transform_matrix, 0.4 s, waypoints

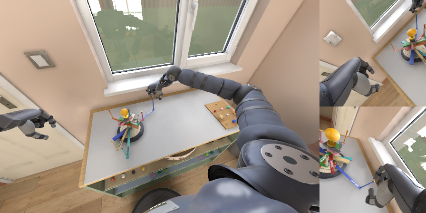R 597 -225 180, 4 1 -100, 85 53 4, 17, tips 17 24 107, 17 69 108, 7 44 74, -10 40 66, -21 39 59. L 501 252 270, 2 -1 -100, -94 33 -2, 20, tips 15 -22 125, 15 -72 126, 6 -43 74, -10 -40 66, -21 -39 60. Base. Head -26 46. Camera 123 -35 624, 63 -30 -72, -43 -90 0
right matrix: -0.531 0.846 0.036 0.597 0.847 0.531 0.012 -0.225 -0.009 0.036 -0.999 0.180; gripper: 0.017; thumb: 0.017 0.024 0.107; index: 0.017 0.069 0.108; middle: 0.007 0.044 0.074; ring: -0.010 0.040 0.066; little: -0.021 0.039 0.059
left matrix: -0.334 -0.942 0.020 0.501 -0.942 0.334 -0.011 0.252 0.004 -0.022 -1.000 0.270; gripper: 0.020; thumb: 0.015 -0.022 0.125; index: 0.015 -0.072 0.126; middle: 0.006 -0.043 0.074; ring: -0.010 -0.040 0.066; little: -0.021 -0.039 0.060
base: 0.000 0.000 0.000
head: -0.449 0.801

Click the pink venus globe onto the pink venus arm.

right matrix: -0.449 0.893 0.032 0.575 0.894 0.449 0.006 -0.369 -0.009 0.031 -0.999 0.149; middle: 0.006 0.043 0.073
left matrix: -0.334 -0.942 0.020 0.501 -0.942 0.334 -0.010 0.252 0.003 -0.022 -1.000 0.270; ring: -0.010 -0.040 0.065
head: -0.452 0.801
